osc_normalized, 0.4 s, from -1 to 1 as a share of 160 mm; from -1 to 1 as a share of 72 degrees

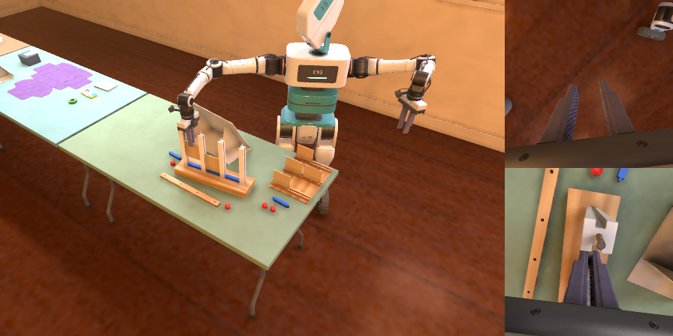R 420 -635 205, 0 1 -100, -93 37 0, 5. L 429 400 363, 0 0 -100, -92 -39 0, 32. Base. Camera 1855 -226 1334, -75 -5 -66, -7 100 1

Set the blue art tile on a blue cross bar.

[0.002, -0.001, -0.302, -0.004, -0.003, 0.000, 1.00, 0.000, 0.000, 0.000, 0.000, 0.000, 0.000, 0.50, 0.000, 0.000, 0.000]
